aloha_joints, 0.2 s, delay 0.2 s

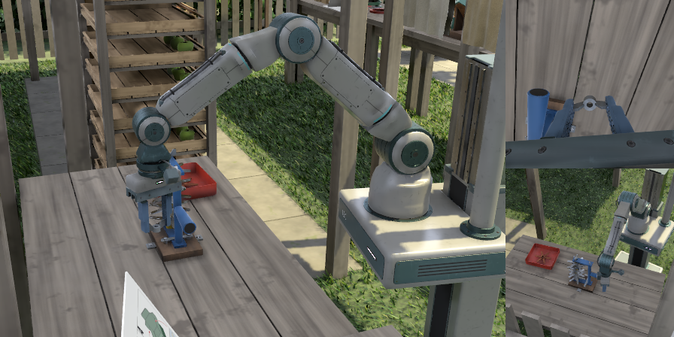R joints -1 41 6 84 -5 55 70, 647 51 148, 0 0 -100, 88 47 0, 43. Torso joints 509. Camera 668 1321 791, -17 -91 -38, -98 18 1
[-0.023, 0.720, 0.099, 1.459, -0.084, 0.962, 1.222, 0.39, 0.509]

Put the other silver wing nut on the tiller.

[0.065, 0.572, 0.101, 1.469, -0.062, 1.106, 1.172, 0.30, 0.508]
